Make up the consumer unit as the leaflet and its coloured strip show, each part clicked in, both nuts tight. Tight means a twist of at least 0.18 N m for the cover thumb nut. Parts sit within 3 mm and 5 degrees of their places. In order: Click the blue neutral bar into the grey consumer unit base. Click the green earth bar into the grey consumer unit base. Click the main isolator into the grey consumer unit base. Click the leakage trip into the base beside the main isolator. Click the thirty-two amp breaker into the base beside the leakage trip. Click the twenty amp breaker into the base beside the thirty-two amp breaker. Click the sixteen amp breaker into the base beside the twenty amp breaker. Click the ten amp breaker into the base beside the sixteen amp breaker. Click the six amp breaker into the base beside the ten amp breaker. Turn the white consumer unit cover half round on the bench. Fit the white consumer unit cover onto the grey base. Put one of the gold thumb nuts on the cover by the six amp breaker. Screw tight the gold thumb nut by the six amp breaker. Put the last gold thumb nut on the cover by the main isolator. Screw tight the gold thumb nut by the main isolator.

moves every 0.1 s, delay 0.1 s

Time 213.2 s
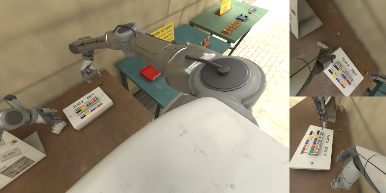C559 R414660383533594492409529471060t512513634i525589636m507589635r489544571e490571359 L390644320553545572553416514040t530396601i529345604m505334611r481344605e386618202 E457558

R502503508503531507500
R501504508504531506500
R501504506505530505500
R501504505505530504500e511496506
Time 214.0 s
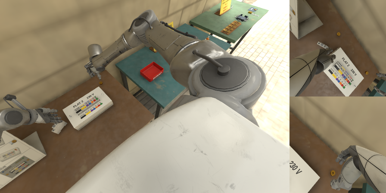C559 R412663391506599486421514559060t512513634i525589636m507589635r489544571e507567368 L390644320553545572553416514040t530396601i529345604m505334611r481344605e386618203 E457558

R499504505507531501500
R499506504507530500500e483518488
R499509504506528499500e477516485
R499514503505523498500e476517483
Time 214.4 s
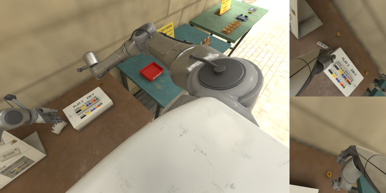C559 R411665394499600494456505590060t512513634i525589636m507589635r489544571e505577365 L390644320553545572553416514040t530396601i529345604m505334611r481344605e386618203 E457558

R500520501504516498500e478519482
R501521500503509499500
R501518500502504499500
R502511499
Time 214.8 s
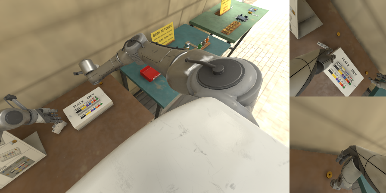C559 R411674396499600499482501598060t512513634i525589636m507589635r489544571e496586357 L390644320553545572553416514040t530396601i529345604m505334611r481344605e386618203 E457558

R501504498
hold
hold
R501505500t500501500
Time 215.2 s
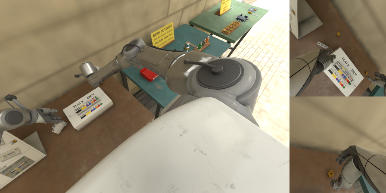C559 R410676396500600500482500598060t512513634i525589636m507589635r489544571e495586357 L390644320553545572553416514040t530396601i529345604m505334611r481344605e386618203 E457558

R502513500t501505500i500496500m500496500
R501521499t501508500i500493500m500492500
R501525500t502510501i500490500m500490500
R501521499t502510501i500489500m500490500
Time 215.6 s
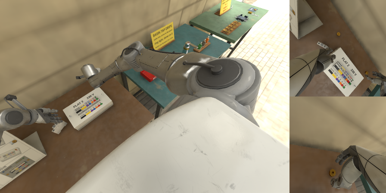C559 R411682396500600500482500598051t513518634i525585636m507585635r489544571e494590354 L390644320553545572553416514040t530396601i529345604m505334611r481344605e386618203 E457558

R501513499501500501500t502510500i500489500m500490500
R502506499t502510500m500489500
Rt501504500i500494500m500495500
Rt501503500i500496500m500496500
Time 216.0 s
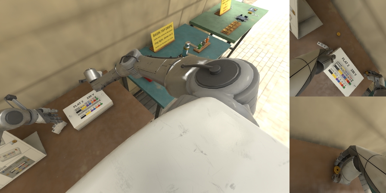C559 R411689396500600500482500598025t515530634i525572636m507571635r489544571e492595350 L390644320553545572553416514040t530396601i529345604m505334611r481344605e386618203 E457558

Rt500502499i500498499m500498499
Rt500506498i500498499m500496498r500500497
Rt500506498
Rt500507499i500497500m500496499r500500497
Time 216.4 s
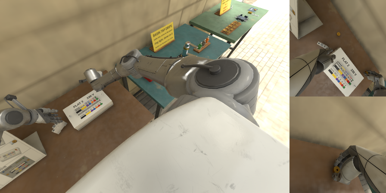C559 R411689396500600500482500598020t516532634i525568635m507569635r489544571e492595350 L390644320553545572553416514040t530396601i529345604m505334611r481344605e386618203 E457558

Rt500508498i499496499m500495498r500500497
Rt500509498i499496499m500494498r500500497
Rt500510497m499493498r500500497
Rt500511497i499496499r500501497
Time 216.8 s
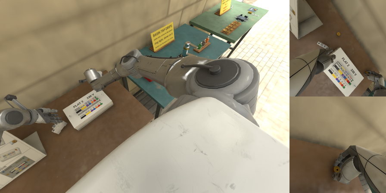C559 R411689396500600500482500598018t516533634i525567635m507569635r489544566e492595350 L390644320553545572553416514040t530396601i529345604m505334611r481344605e386618203 E457558

Rt500510497r500501497
Rt500510498r500501497
Rt500510498
R501498500t500509498r500501498
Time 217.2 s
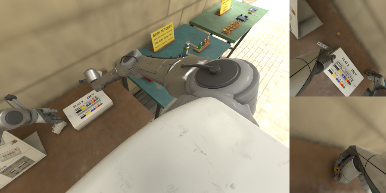C559 R411689396500600500482500598018t516534634i525567635m506569635r489545562e492595350 L390644320553545572553416514040t530396601i529345604m505334611r481344605e386618203 E457558

R501492500t500508498i500496499e499493504
R501484499500501500500t500507498i500497499m501495498r500501499e502487509
R503473496500503500500t499506498i500498499e507482515
R505464492500505500500t499505499m500496499r500500501e510478518
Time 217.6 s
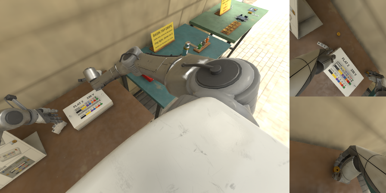C559 R411685396500600500482500598018t516533634i525566635m506568635r489546560e493592352 L390644320553545572553416514040t530396601i529345604m505334611r481344605e386618203 E457558

R506457487500508500500t499506499i500499500e509475517
R509457480499512500500t500510497i500497499m500495498
R512466473499514499500t500511497m500494498
R514477466499515499500t500509497i499496499r500501499
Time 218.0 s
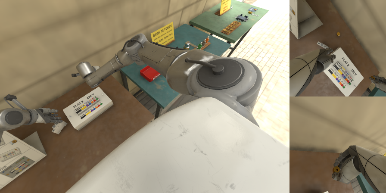C559 R413669390499600501494499600018t516533634i526566635m507569636r489546561e498583360 L390644320553545572553416514040t530396601i529345604m505334611r481344605e386618203 E457558

R516490458499516499500t500509498m500493498e499502499
R519500454499515499500t500509498e498508496
R518504455500514499500t500509497e497512494
R517505460500513499500t500508498m500494498e496514492
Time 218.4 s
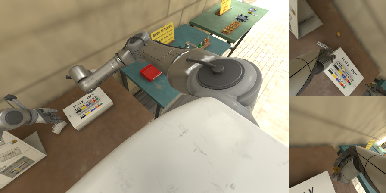C559 R420663374499600500517500599018t516533634i525566635m507568636r489547560e499583361 L390644320553545572553416514040t530396601i529345604m505334611r481344605e386618203 E457558

R513504469499509499500t499507498i500498500m499495498e497510494
R508503479499506499500t499507499r500499501e497507495
R505502489t499507499
R502500497t499504499i500499499m500496498r500499502
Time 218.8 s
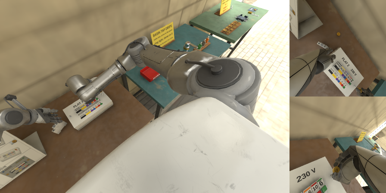C559 R425664361499600500531500595018t516533634i526566635m506568636r489547561e499587359 L390644320553545572553416514040t530396601i529345604m505334611r481344605e386618203 E457558

Rt499504499r500499503
Rt499504499m501497499
Rt499504499r500499503
Rt499506498m500497499
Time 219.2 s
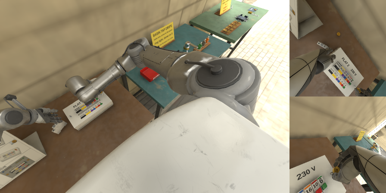C559 R425665360500600500531500595019t515532635i526566635m507568635r489545564e499587358 L390644320553545572553416514040t530396601i529345604m505334611r481344605e386618203 E457558

Rt499505499r500500501
Rt499505499
Rt500508498i499498500m500495498
Rt500512496i499496499m500493497r500501498
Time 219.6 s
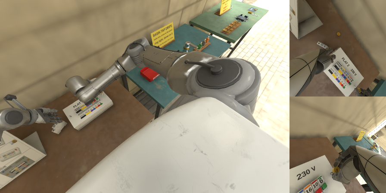C559 R425665360500600500531500595019t515532634i526566635m507568636r489545565e499587358 L390644320553545572553416514040t530396601i529345604m505334611r481344605e386618203 E457558

Rt500513496i499495499r500501497
Rt500512497m499492497
Rt500511497r500501497
Rt500512497
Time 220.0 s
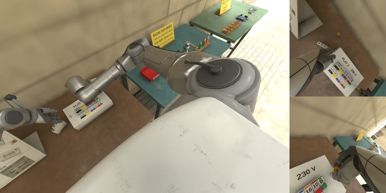C559 R425665360500600500531500595017t516533634i526566635m507568636r489546563e499587358 L390644320553545572553416514040t530396601i529345604m505334611r481344605e386618203 E457558

Rt500512497
R501500499t500512497
R501504500t500512497
R501509500t500512497
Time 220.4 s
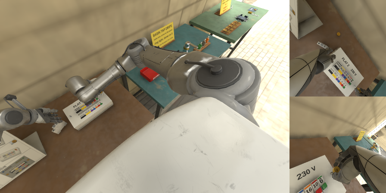C559 R425665360500600500531500595017t516533634i526566635m506568636r489547561e499587358 L390644320553545572553416514040t530396601i529345604m505334611r481344605e386618203 E457558

R500511500t500512497
R500510499t500512496
R501508499t499512496
R501505499t499511497
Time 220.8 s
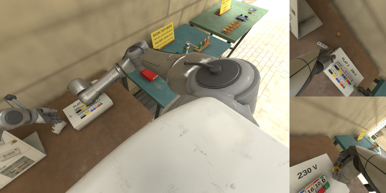C559 R425670360500600500531500595017t516533634i526566635m506568636r489547561e498590357 L390644320553545572553416514040t530396601i529345604m505334611r481344605e386618203 E457558

R501503500t499511497
R501503500t499511497
Rt499513496i499494498
R501500499t499511497i499495498
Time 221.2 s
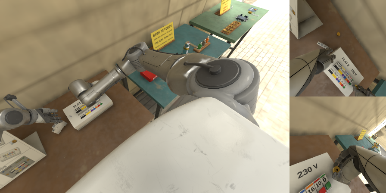C559 R425671360500600500532500595017t516533634i526566635m506568635r489547561e498591356 L390644320553545572553416514040t530396601i529345604m505334611r481344605e386618203 E457558

Rt499511497
Rt499511497
Rt499511497
Rt499511497
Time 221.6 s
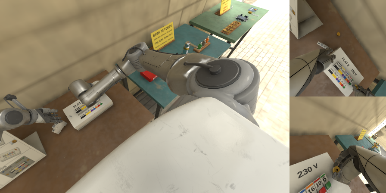C559 R425671360500600500531500595017t516533634i526565635m506568635r489547561e498591356 L390644320553545572553416514040t530396601i529345604m505334611r481344605e386618203 E457558

Rt499511497
R501501499t499511497m501493497
R501502499t499511497
R501503499t499511497
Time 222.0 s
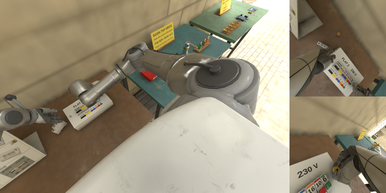C559 R425672360500600500532500595017t516533634i526565635m507568635r489547561e498591356 L390644320553545572553416514040t530396601i529345604m505334611r481344605e386618203 E457558

R500502499500501500500t499511497i499496499
R500501499500505500500t499510497
R500500499500511500500t499511497i499495499
R500500499500517500500t499513496i499494498m499492497e488505490
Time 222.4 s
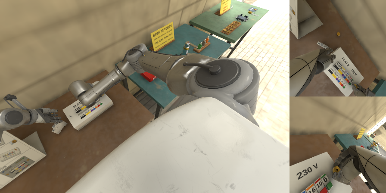C559 R425673360500600500537500593018t516533634i526566635m507568635r489547561e497592355 L390644320553545572553416514040t530396601i529345604m505334611r481344605e386618203 E457558

R501500499500522500500t499514496m499491497
R501500499500524500500t499515496i499494498
R501500500500524500500t499515496m500490497
R501500500500519500500t499515496
